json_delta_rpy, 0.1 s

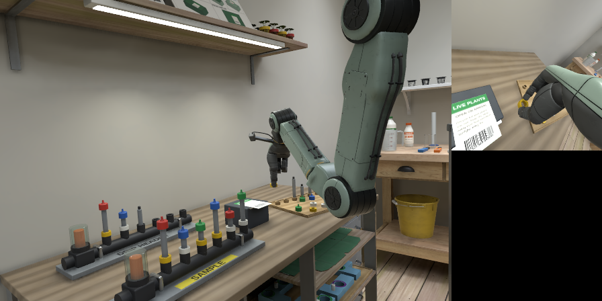R 426 -387 141, 9 -2 -100, 27 -96 4, 10, tips 20 35 148, 22 74 150, 8 54 76, -14 51 68. Base. Camera 102 762 378, 40 -91 -10, -92 -40 -6

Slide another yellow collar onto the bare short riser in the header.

{"arm": {"position": {"x": 17.0, "y": 17.5, "z": 1.7}, "rotation": {"roll": 0.1, "pitch": -0.1, "yaw": 1.7}, "grip": 0.00}}
